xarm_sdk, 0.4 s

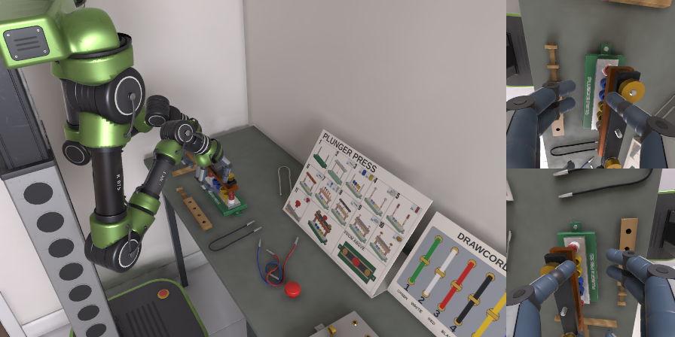R 353 -101 915, 14 0 -99, -99 -4 -14, 37, tips 0 -27 145, 12 27 146, -12 26 147. L 354 57 916, 15 0 -99, 99 -3 15, 37, tips 0 28 146, 12 -26 147, -12 -26 146. Base. Camera -43 -1072 1679, 39 72 -57, 87 -50 -4
right.set_servo_cartesian([353.2, -100.9, 915.0, -172.0, -0.1, -87.9])
right.set_gripper_position(248)
right.move_thumb(0.0, -27.3, 145.2)
right.move_index(11.5, 26.7, 146.4)
right.move_middle(-11.5, 26.5, 147.0)
left.set_servo_cartesian([353.5, 57.3, 915.6, 171.6, -0.1, 88.1])
left.set_gripper_position(248)
left.move_thumb(0.0, 27.8, 145.8)
left.move_index(11.5, -26.2, 146.9)
left.move_middle(-11.5, -25.8, 146.2)
base.move(0.0, 0.0, 0.0)

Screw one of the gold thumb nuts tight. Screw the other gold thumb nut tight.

right.set_servo_cartesian([375.5, -70.6, 915.1, -172.2, 0.0, -87.9])
right.set_gripper_position(250)
right.move_thumb(0.0, -27.5, 145.1)
right.move_index(11.5, 27.1, 146.5)
right.move_middle(-11.5, 26.5, 147.2)
left.set_servo_cartesian([375.4, 87.6, 915.7, 171.8, -0.1, 88.2])
left.set_gripper_position(249)
left.move_index(11.5, -26.3, 146.8)
left.move_middle(-11.5, -25.9, 146.1)
base.move(0.0, -0.1, 0.0)
